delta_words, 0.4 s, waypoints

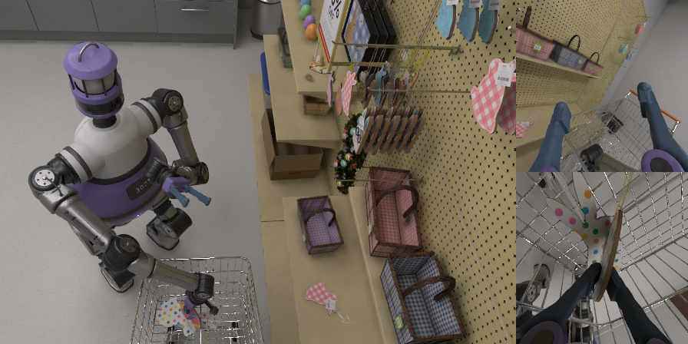R -135 1693 543, -30 95 -7, -68 -27 -69, 3. L -105 1218 742, 74 -13 -66, -56 -68 -48, 100. Camera 2306, 6 81 58, 100 -8 0

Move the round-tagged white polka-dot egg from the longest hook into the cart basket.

R right 0 tipaway 0 open 40 L right 0
